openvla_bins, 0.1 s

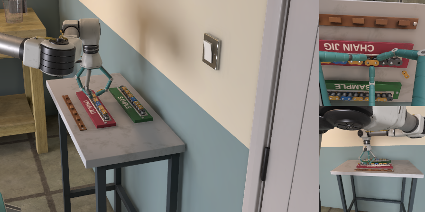R -264 -19 1880, -3 91 40, 11 -40 91, 27, tips 0 -20 168, 17 10 168, -17 10 168. Base. Camera 756, 3 -91 -40

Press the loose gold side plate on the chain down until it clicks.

127 126 127 128 128 128 41 128 128 128 128 128 128 128 128 128 128 128 128
